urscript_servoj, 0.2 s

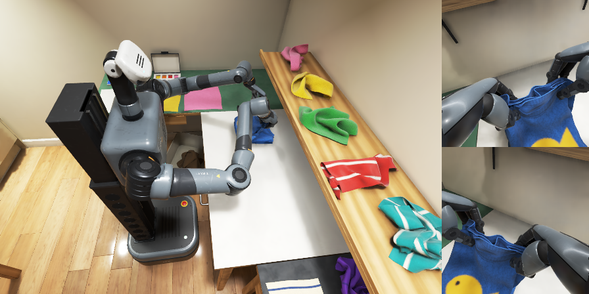R joints 74 17 -63 83 50 -71 85, 607 191 963, -16 38 -91, 99 5 -15, 2, tips 16 42 121, 25 60 125, 6 62 125, -13 55 121. L joints 25 57 -8 106 67 -80 40, 603 301 960, -12 -39 -91, -99 -5 15, 0, tips 16 -43 121, 24 -57 125, 6 -61 124, -13 -49 119. Torso joints 603. Base. Camera 242 -573 1721, 13 63 -77, 99 -14 5
servoj([1.2998, 0.2904, -1.0989, 1.4446, 0.8756, -1.2343, 1.4840]) # right
rq_move(249) # right
set_thumb([0.016, 0.042, 0.121]) # right
set_index([0.025, 0.060, 0.125]) # right
set_middle([0.006, 0.062, 0.125]) # right
set_ring([-0.013, 0.055, 0.121]) # right
servoj([0.4335, 0.9953, -0.1381, 1.8552, 1.1633, -1.3898, 0.6926]) # left
rq_move(255) # left
set_thumb([0.016, -0.043, 0.121]) # left
set_index([0.024, -0.057, 0.125]) # left
set_middle([0.006, -0.061, 0.124]) # left
set_ring([-0.013, -0.049, 0.119]) # left
set_torso([0.603])
set_base([0.000, 0.000, 0.0000])

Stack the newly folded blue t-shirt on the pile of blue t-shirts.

servoj([1.2917, 0.2694, -1.1009, 1.3821, 0.8896, -1.1981, 1.4517]) # right
rq_move(255) # right
set_thumb([0.022, 0.073, 0.105]) # right
set_index([0.023, 0.038, 0.115]) # right
set_middle([0.006, 0.049, 0.119]) # right
set_ring([-0.013, 0.054, 0.120]) # right
servoj([0.4561, 0.9744, -0.1666, 1.7998, 1.1577, -1.3713, 0.6687]) # left
set_thumb([0.022, -0.072, 0.105]) # left
set_index([0.022, -0.034, 0.114]) # left
set_middle([0.006, -0.051, 0.119]) # left
set_base([0.000, 0.000, 0.0001])
